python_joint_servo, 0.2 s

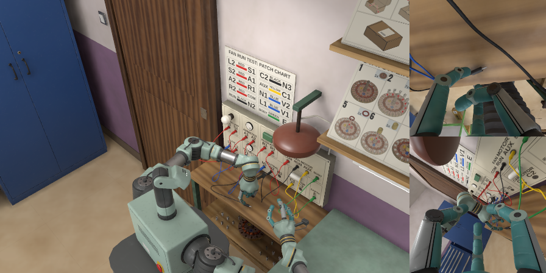R joints 73 61 -104 122 -87 -33 -8, 490 -98 234, 53 84 14, 7 12 -99, 40, tips 0 -28 146, 24 14 147, -24 14 147. L joints 81 28 -91 90 -132 106 -34, 525 137 51, -2 5 -100, 44 -90 -5, 36, tips 0 -28 102, 22 -11 150, -23 -11 151. Torso joints 350. Base. Camera -364 -879 1551, 43 65 -63, 80 -59 -7
right.servo_j([1.269, 1.060, -1.811, 2.130, -1.526, -0.576, -0.147])
right.gripper.move(0.040)
right.move_thumb(0.000, -0.028, 0.146)
right.move_index(0.024, 0.014, 0.147)
right.move_middle(-0.024, 0.014, 0.147)
left.servo_j([1.413, 0.484, -1.593, 1.576, -2.303, 1.846, -0.599])
left.gripper.move(0.036)
left.move_thumb(0.000, -0.028, 0.102)
left.move_index(0.022, -0.011, 0.150)
left.move_middle(-0.023, -0.011, 0.151)
torso.move(0.350)
base.move(0.000, 0.000, 0.000)

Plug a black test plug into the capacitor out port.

right.servo_j([1.270, 1.060, -1.811, 2.129, -1.528, -0.577, -0.145])
left.servo_j([1.412, 0.482, -1.592, 1.572, -2.300, 1.845, -0.599])
left.move_index(0.021, -0.010, 0.150)
